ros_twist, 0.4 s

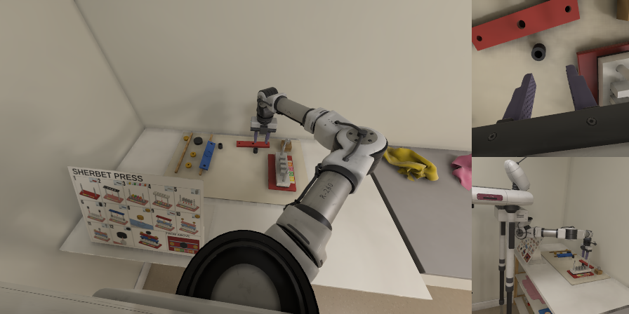R 828 -41 909, 0 0 -100, 2 -100 0, 40. Base. Head 7 50. Camera 246 9 1462, 64 8 -77, 12 -99 0

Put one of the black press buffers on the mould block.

twist: {linear: {x: 0.023, y: 0.038, z: -0.108}, angular: {x: 0.00, y: 0.00, z: 0.00}}
gripper: {position: 0.040}
cmd_vel: {linear: {x: 0.000, y: 0.000}, angular: {z: 0.000}}
head: {pan: 0.00, tilt: 0.00}
